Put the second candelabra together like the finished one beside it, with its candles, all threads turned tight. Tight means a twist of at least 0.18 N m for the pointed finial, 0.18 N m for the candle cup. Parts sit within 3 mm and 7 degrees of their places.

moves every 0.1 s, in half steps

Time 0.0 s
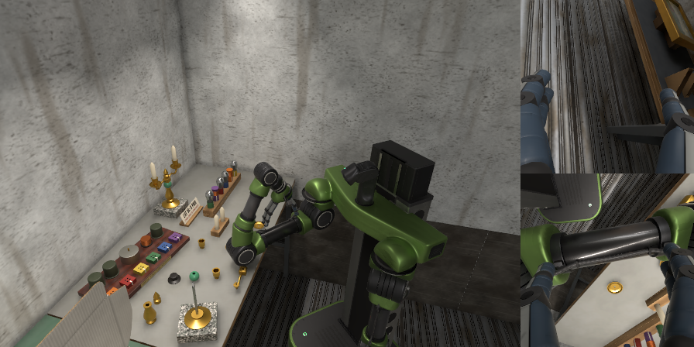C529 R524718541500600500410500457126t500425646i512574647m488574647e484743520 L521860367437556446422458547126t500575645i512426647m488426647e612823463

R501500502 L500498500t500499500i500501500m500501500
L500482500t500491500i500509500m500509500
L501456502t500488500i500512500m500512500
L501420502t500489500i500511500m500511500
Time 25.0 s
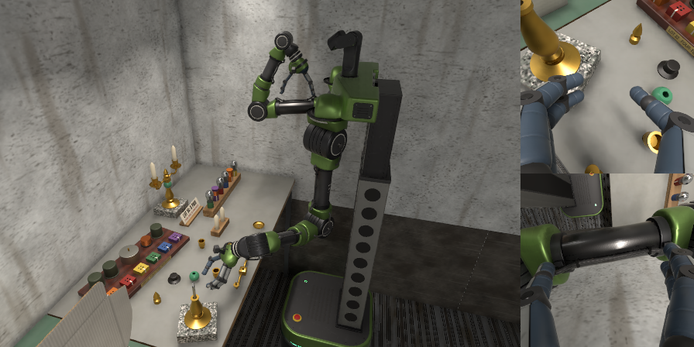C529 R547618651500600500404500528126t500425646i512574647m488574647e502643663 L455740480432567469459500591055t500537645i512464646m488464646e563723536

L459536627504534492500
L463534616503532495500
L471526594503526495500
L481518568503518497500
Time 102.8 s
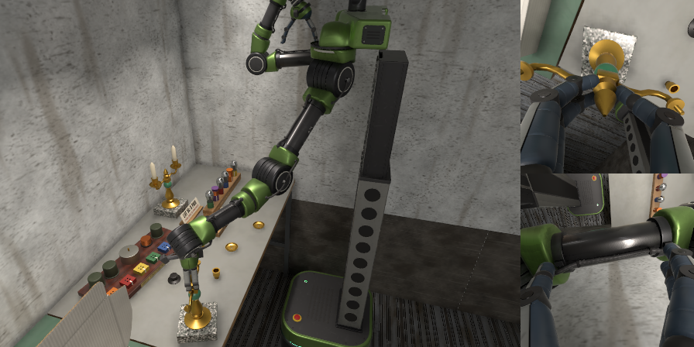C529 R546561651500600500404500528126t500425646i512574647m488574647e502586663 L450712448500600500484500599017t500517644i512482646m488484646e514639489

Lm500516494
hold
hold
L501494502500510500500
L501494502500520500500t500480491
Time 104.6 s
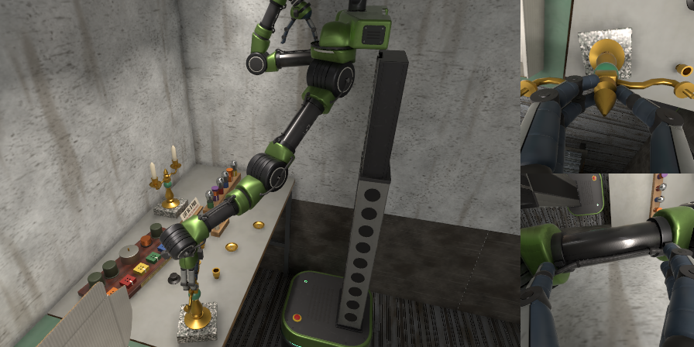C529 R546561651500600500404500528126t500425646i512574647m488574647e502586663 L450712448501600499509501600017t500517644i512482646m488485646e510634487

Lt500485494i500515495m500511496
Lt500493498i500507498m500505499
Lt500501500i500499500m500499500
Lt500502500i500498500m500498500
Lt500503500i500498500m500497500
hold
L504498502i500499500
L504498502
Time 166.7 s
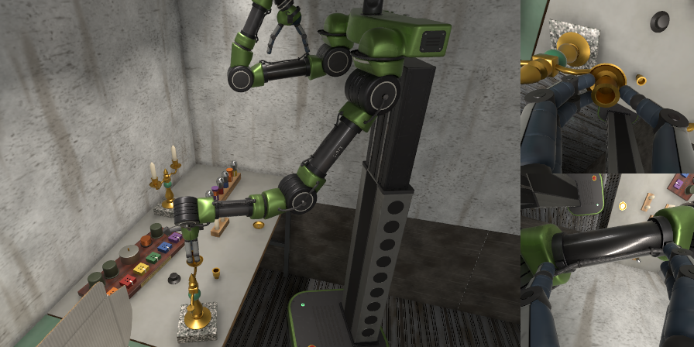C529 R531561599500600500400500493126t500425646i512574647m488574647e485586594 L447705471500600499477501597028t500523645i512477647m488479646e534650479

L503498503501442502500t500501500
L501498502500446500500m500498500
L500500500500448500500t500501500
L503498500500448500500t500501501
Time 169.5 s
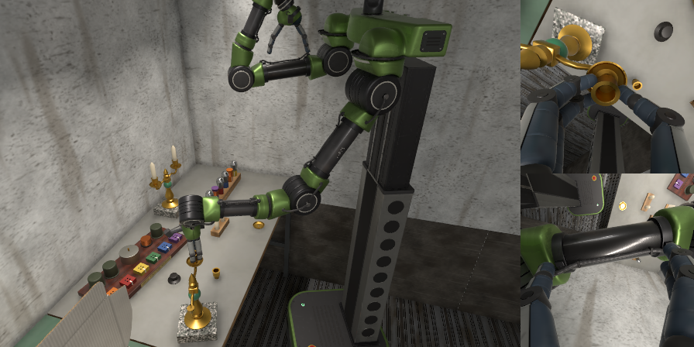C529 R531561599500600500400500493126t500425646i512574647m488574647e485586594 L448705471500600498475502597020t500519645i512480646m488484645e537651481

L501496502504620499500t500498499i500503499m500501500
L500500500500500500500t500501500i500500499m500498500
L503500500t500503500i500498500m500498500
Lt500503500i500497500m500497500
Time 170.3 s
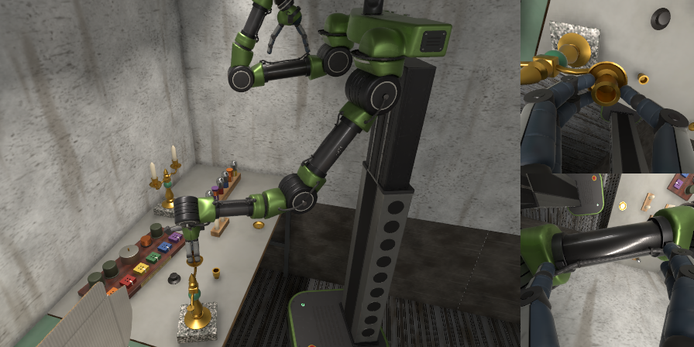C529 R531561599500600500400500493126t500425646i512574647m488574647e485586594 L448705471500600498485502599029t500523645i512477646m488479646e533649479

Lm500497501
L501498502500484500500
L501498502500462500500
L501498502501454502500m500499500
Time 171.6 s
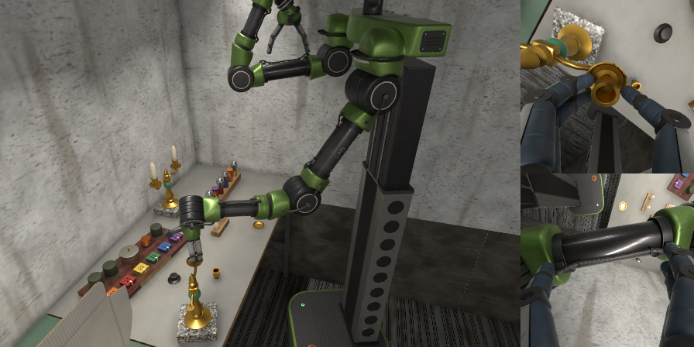C529 R530561599500600500400500493126t500425646i512574647m488574647e485586594 L447705471500600498464501593033t500526645i512476646m488476647e537652480

L499496498503500500500
hold
Lm500501500
Lt500496500i500504500m500505500
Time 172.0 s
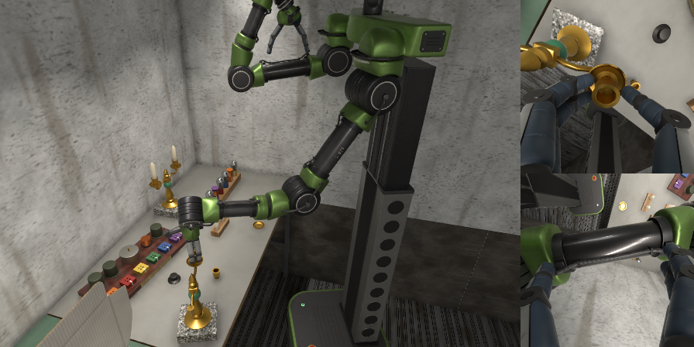C529 R530561599500600500400500493126t500425646i512574647m488574647e485586594 L447705471500600500464500593033t500526645i512476646m488476647e536651480

hold
Lt500496500m500505500
Lt500496500i500504500m500504500
Lt500498501i500500501m500501500
Lt500492497i500505498m500507497
Lt500485493i500511496m500513495
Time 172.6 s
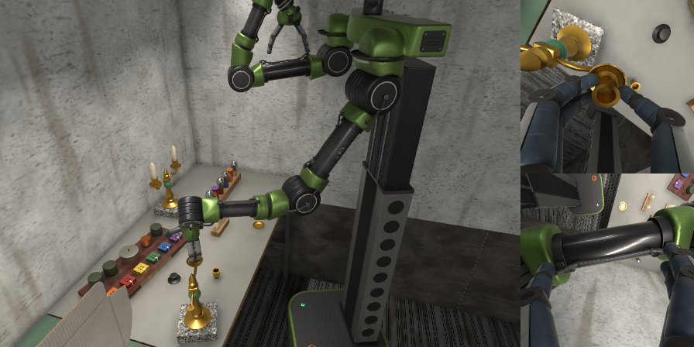C529 R530561599500600500400500493126t500425646i512574647m488574647e485586594 L447705471500600500464500593023t500521646i512481646m488480647e536651480

Lt500483492i500513495m500515494
L504498502500510500500t500484494i500512496m500515495
L504498502500522500500
L504498502500536500500t500482493i500513496m500517494
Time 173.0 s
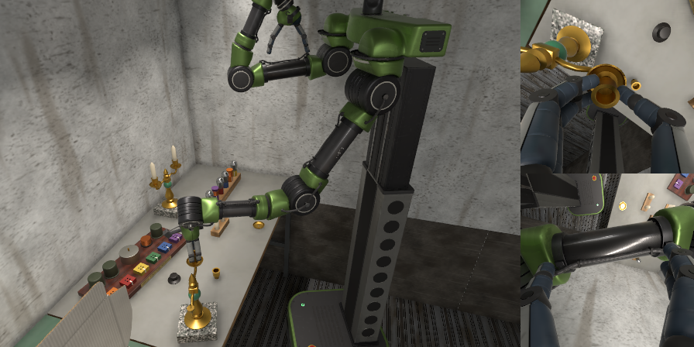C529 R530561599500600500400500493126t500425646i512574647m488574647e485586594 L447705471500600500467500595020t500519644i512482645m488481646e536651480

L504496502500544500500t500479491i500515495m500519493
L503496500500544500500t500477489i500517493m500520492
L503498500500542500500t500478490
L503498500501534502500i500516494m500519493
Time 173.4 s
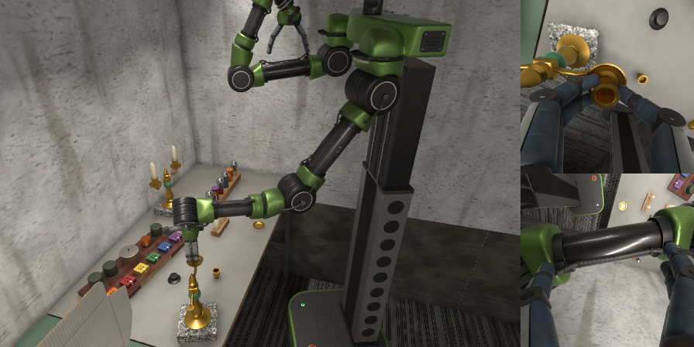C529 R530561599500600500400500493126t500425646i512574647m488574647e485586594 L447705471500600499489501599019t500518644i512483645m488482646e532648479

Lt500479491m500518493
hold
hold
hold
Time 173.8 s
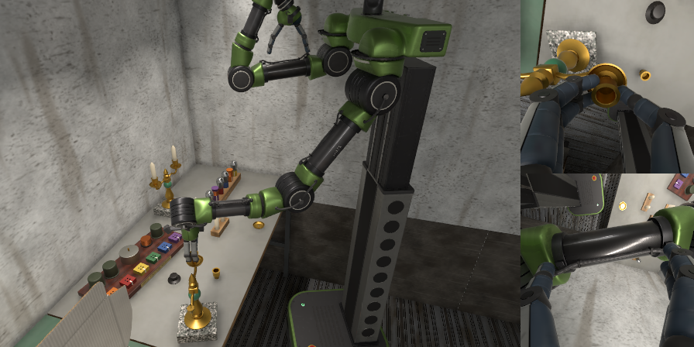C529 R531561599500600500400500493126t500425646i512574647m488574647e485586594 L447705471499600500498500600019t500519644i512483646m488483646e531647479

hold
Lt500486494i500511496m500512496
Lt500496499i500503499m500504499
Lt500501500i500499500m500499500
Lt500502500i500498500m500498500
L501498502t500503500i500497500m500497500
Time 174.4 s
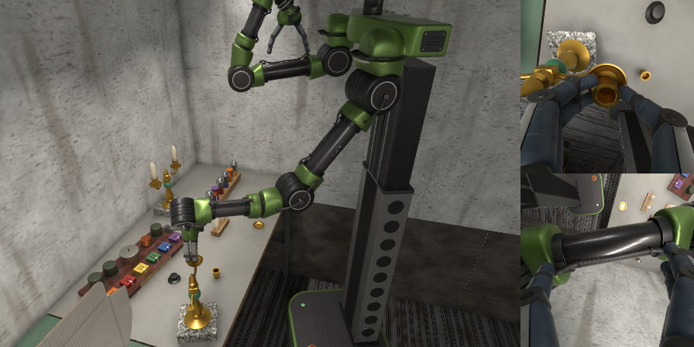C529 R530561599500600500400500493126t500425646i512574647m488574647e485586594 L447705471499600500498500600024t500521644i512480646m488480646e531647478

Lt500504500i500495500m500495500
Lt500506500i500494500m500493500
Lt500504501
Li500497501
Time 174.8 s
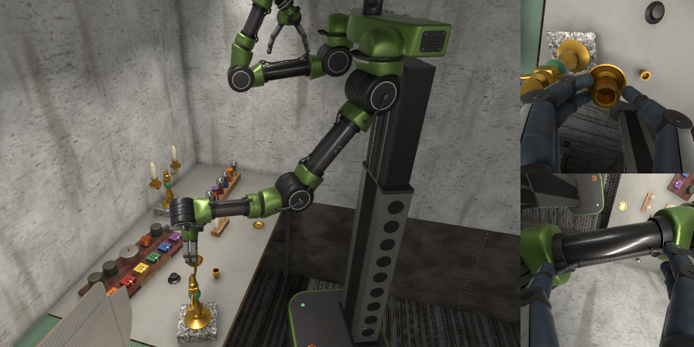C529 R530561599500600500400500493126t500425646i512574647m488574647e485586594 L447705471499600500498500600035t500527645i512475646m488474646e531647478

Lt500501501
L504494502t500505500i500495500m500495500
L504476502t500505500i500495500
L510458502t500505500
L531458506499496511500t500511500i500489500m500490500
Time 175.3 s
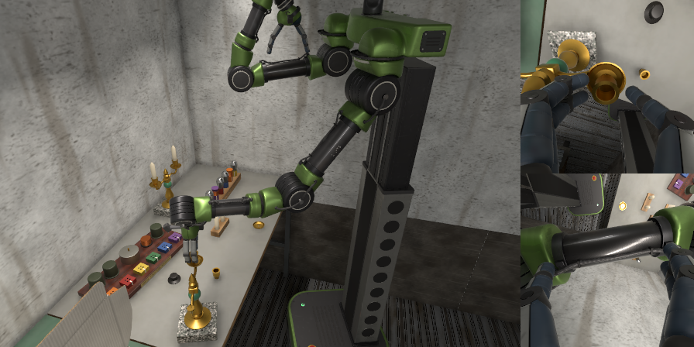C529 R530561599500600500400500493126t500425646i512574647m488574647e485586594 L447702471499600500498500600045t500532645i512470646m488469646e531647479

L561472512497492521500t500511500i500488500m500489500
L594500523495486532500t500509500
L617520536495484538500
L626538552496480537500
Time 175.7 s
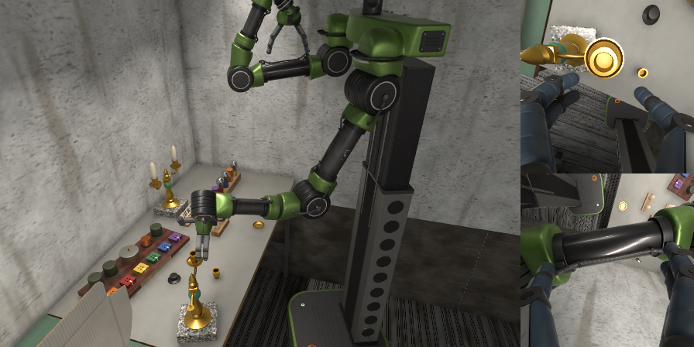C529 R530561599500600500400500493126t500425646i512574647m488574647e485586594 L457701474486599498493501600067t500542645i512459647m488459646e549658483

L620550567498478533500
L606562584499478524500
L587568597500478513500
L568574607503480503500
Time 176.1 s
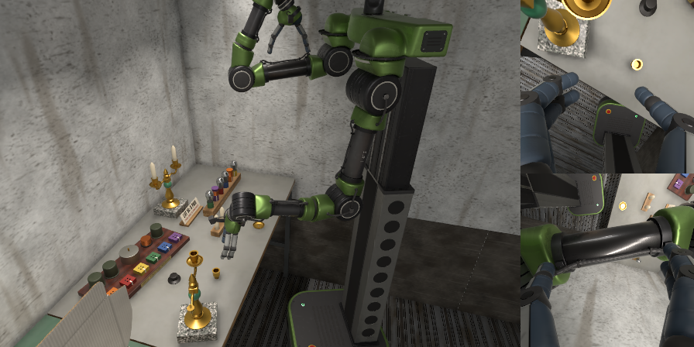C529 R531561599500600500400500493126t500425646i512574647m488574647e485586594 L474709485472596494481500598068t500543645i512458646m488459646e576666493

L553574615505480493500
L544576619507480489500
L539576620507480486500
L538578622507480484500
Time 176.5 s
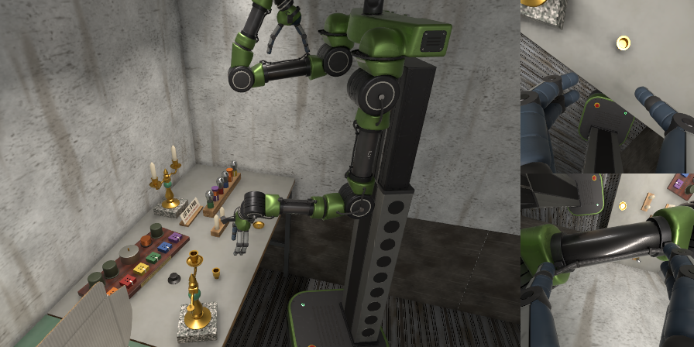C529 R530561599500600500400500493126t500425646i512574647m488574647e485586594 L481721503477597494471499596068t500543645i512458646m488459646e586666495

L536576623507480484500
L536576623507480484500
L535576624509480485500
L535576624509482485500
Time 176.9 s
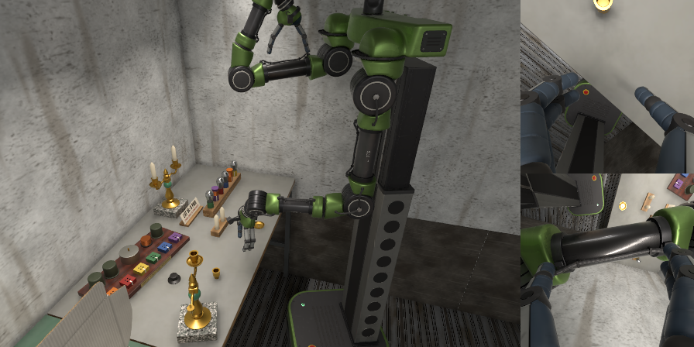C529 R531561599500600500400500493126t500425646i512574647m488574647e485586594 L487733521487599495460499592068t500543645i512458646m488459646e586666495

L534576623509482485500
L535574621509482485500
L534572614509482485500
L529560598507484486500
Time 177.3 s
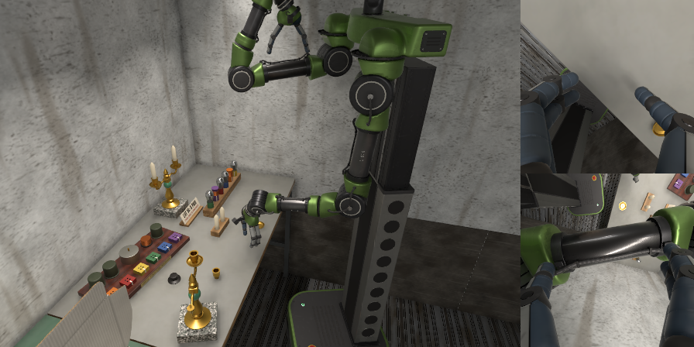C529 R530561599500600500400500493126t500425646i512574647m488574647e485586594 L492745540495600498451500587068t500543645i512458646m488459646e581666496

L523546575505488491500
L515526547503492495500
L509514524
L505504509
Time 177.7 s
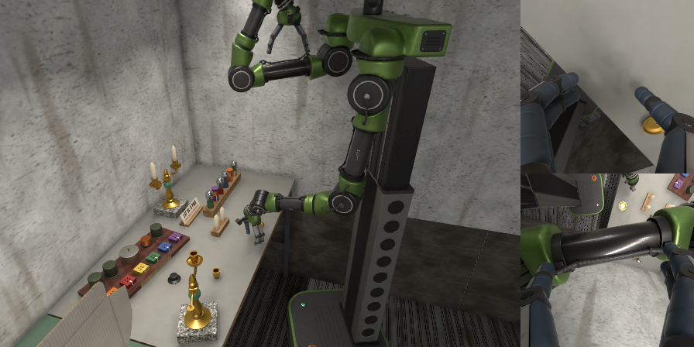C529 R530561599500600500400500493126t500425646i512574647m488574647e485586594 L495751550500600499447500585068t500543645i512458646m488459646e577666499

hold
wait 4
L500500497
hold
hold
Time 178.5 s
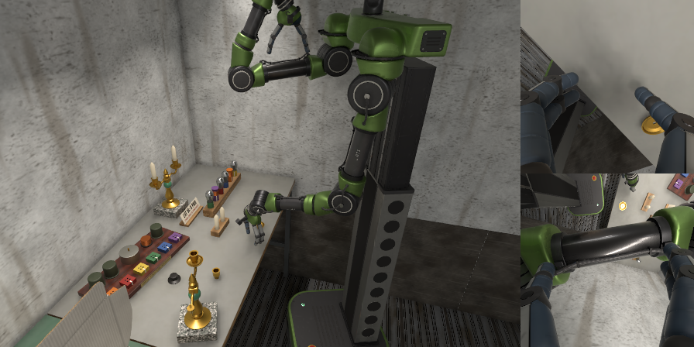C529 R530561599500600500400500493126t500425646i512574647m488574647e485586594 L495751550500600500446500584068t500543645i512458646m488459646e577666499

L502500499
hold
hold
B500500499
B500500489
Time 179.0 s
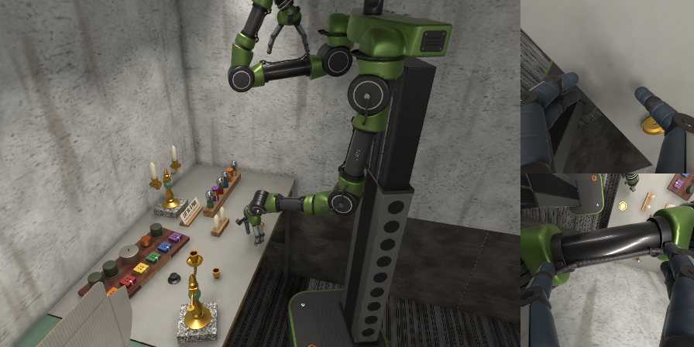C529 R531561599500600500400500494126t500425646i512574647m488574647e485586594 L494751550500600500447500585068t500543645i512458646m488459646e577666499

B500499473
B500499455
B500499442
B501499434
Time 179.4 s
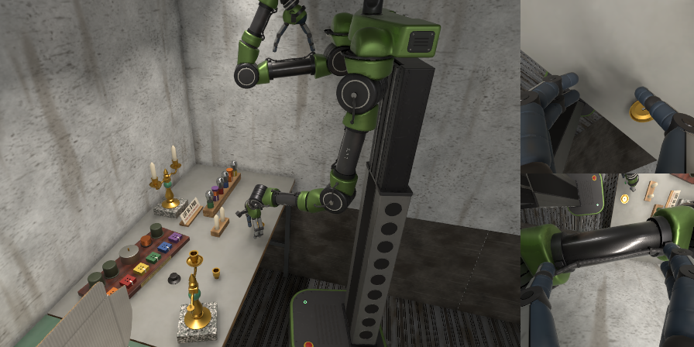C529 R538561608500600500400500507126t500425646i512574647m488574647e491586607 L495751565500600500459500591068t500543645i512458646m488459646e571666502

B501498432
B501498436
B500499446
B500500461
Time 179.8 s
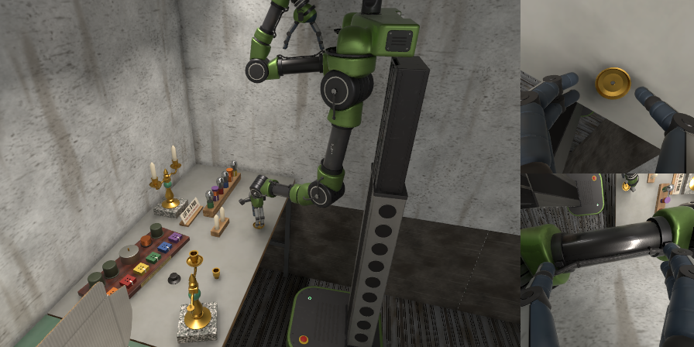C529 R548562620500600500403500524126t500425646i512574647m488574647e502586627 L499751584500600500475500597068t500543645i512458646m488459646e562666509

B500500479
hold
hold
hold
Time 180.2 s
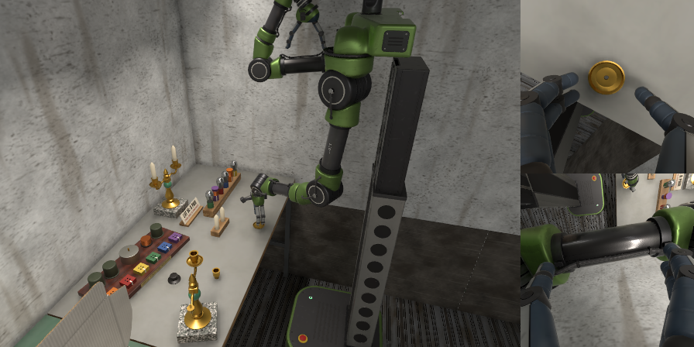C529 R550561620500600500404500526126t500425646i512574647m488574647e505586631 L500751586500600500477500597068t500543645i512458646m488459646e561666511

hold
hold
hold
hold
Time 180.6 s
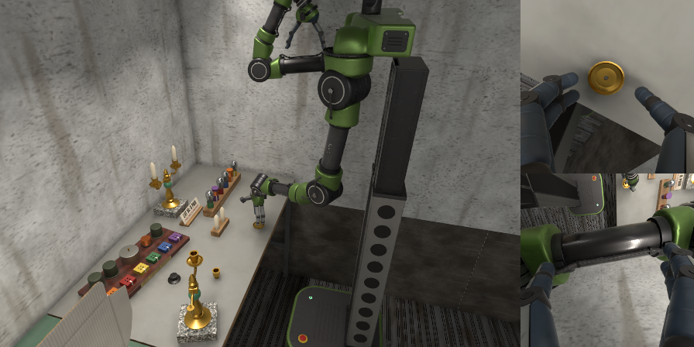C529 R550561621500600500404500526126t500425646i512574647m488574647e505586631 L499751586500600500477500597068t500543645i512458646m488459646e561666511

hold
hold
L503516497500502500500
L506532498500504500500
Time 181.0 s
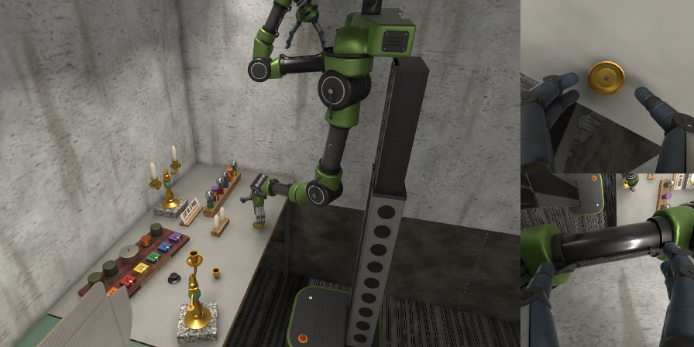C529 R550561620500600500404500526126t500425646i512574647m488574647e505586631 L500752586500600500478500597068t500543645i512458646m488459646e561666511

L506544498
L504546499
L504542499
L503534500
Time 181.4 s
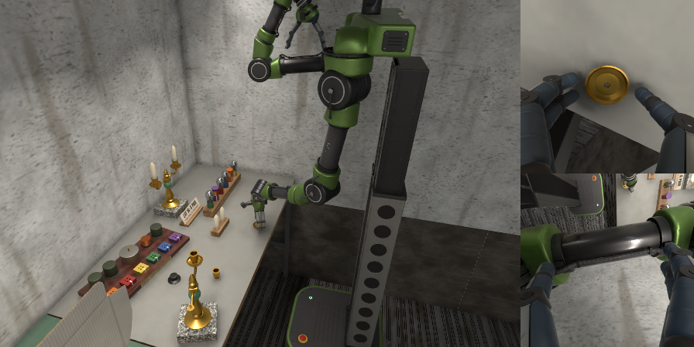C529 R550561621500600500404500526126t500425646i512574647m488574647e505586631 L500759586500600500479500598068t500543645i512458646m488459646e559665513

L502522499
L502512499
hold
hold
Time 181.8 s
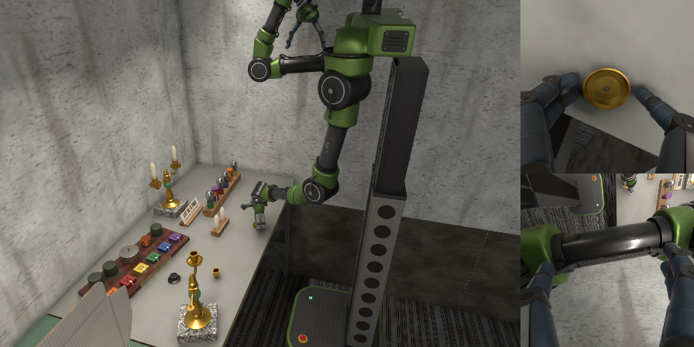C529 R550561621500600500404500526126t500425646i512574647m488574647e505586631 L500761586500600500479500598068t500543645i512458646m488458646e558665514

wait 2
Lt500495500i500505500m500505500
hold
Lt500495500
Lt500495500i500505500m500505500
Lt500495500i500505500m500505500
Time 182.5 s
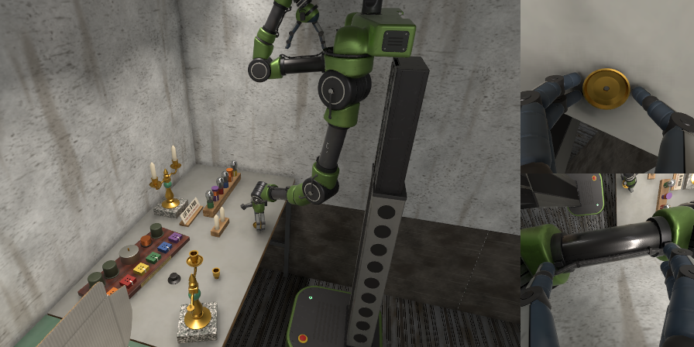C529 R550561621500600500404500526126t500425646i512574647m488574647e505586631 L500761586500600500479500598060t500539645i512461646m488462646e558665514

Lt500495500i500505500m500505500
Lt500495500i500505500m500505500
Lt500495500i500505500
Lt500500501i500505500m500500501
Lt500498500i500501500m500501500
Lt500495499i500503500m500504500
hold
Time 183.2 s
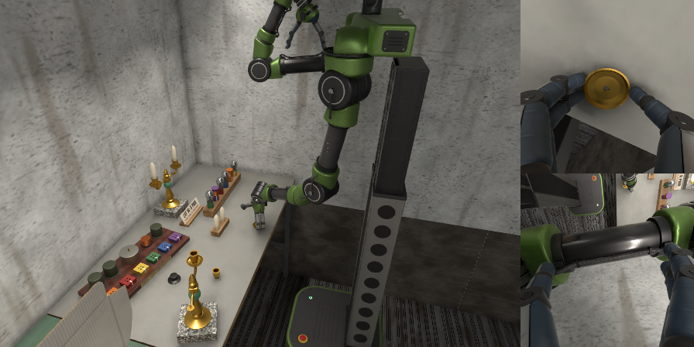C529 R550561621500600500404500526126t500425646i512574647m488574647e505586631 L500761586500600500479500598052t500535645i512466646m488466646e558665514

L503500497t500494499
L503496497i500504499
L503486495m500505499
L501472489
L497460468500498500500
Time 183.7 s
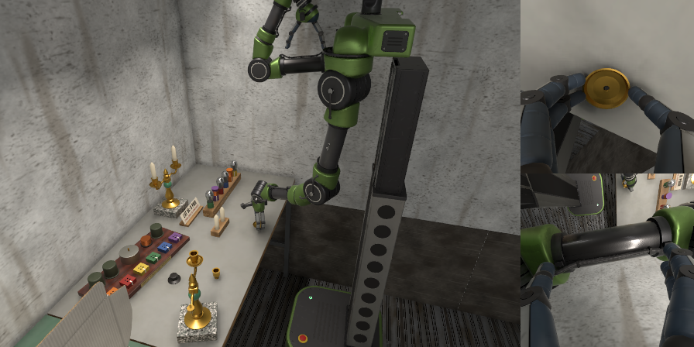C529 R550561621500600500404500526126t500425646i512574647m488574647e505586631 L500759585500600500479500598051t500534645i512466646m488466646e559665513

L492456437500494500500
L486454405500490500500
L483452379500486500500
L480450366500486500500
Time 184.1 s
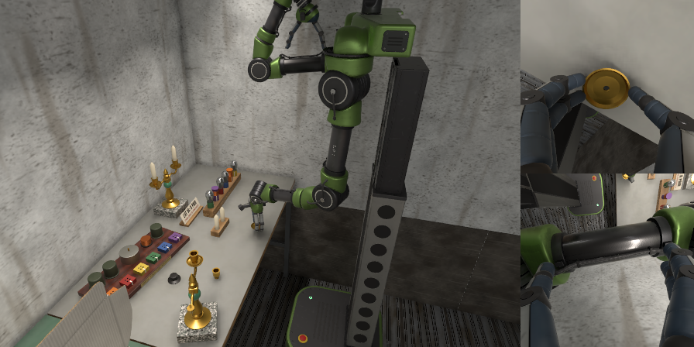C529 R550561621500600500404500526126t500425646i512574647m488574647e505586631 L498752571500600500474500597051t500534645i512466646m488466646e566666506

L481450360500484500500
L480450359500486500500
L481450358497484500500
L480450356497486500500
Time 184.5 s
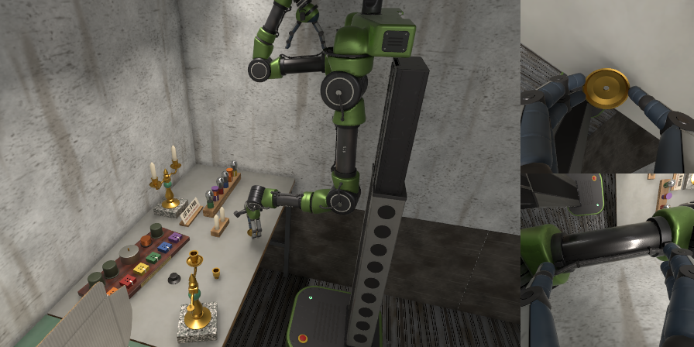C529 R550561620500600500404500526126t500425646i512574647m488574647e505586631 L494744550500600500466500594051t500534645i512466646m488466646e576666500

L481450358497484500500
L480450356498484501500
L478450357498484501500
L480450356498484501500
